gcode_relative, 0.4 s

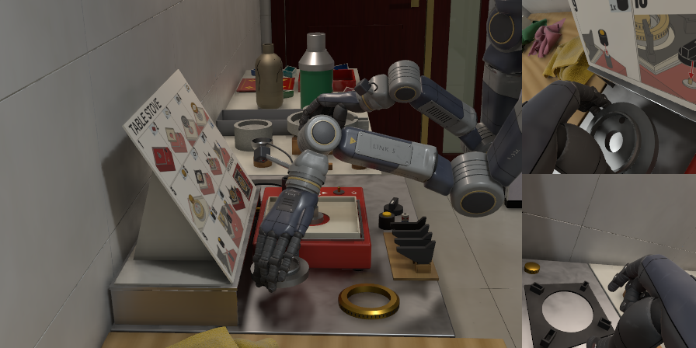R 504 -226 154, 48 -2 -88, 71 -58 39, 40, tips 15 11 125, 15 87 126, 6 44 74, -10 40 66, -22 39 60. L 565 223 52, 1 2 -100, -47 -88 -2, 92, tips 19 12 122, 22 -95 126, 4 -95 125, -13 -112 118, -28 -109 98. Base. Camera 492 1286 605, 9 -94 -34, -100 -8 -3

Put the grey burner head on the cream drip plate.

T1 G91 G1 X0.0 Y0.0 Z0.0 A0.0 B0.0 C0.0 S32.0
T1 M100 (thumb) 0.1 0.8 -0.1
T1 M100 (index) 0.1 -2.8 0.0
T1 M100 (middle) 1.0 0.0 0.1
T1 M100 (ring) 0.0 -1.1 -0.1
T2 G91 G1 X-15.8 Y-11.2 Z25.0 A-0.3 B0.3 C-13.7 S77.2
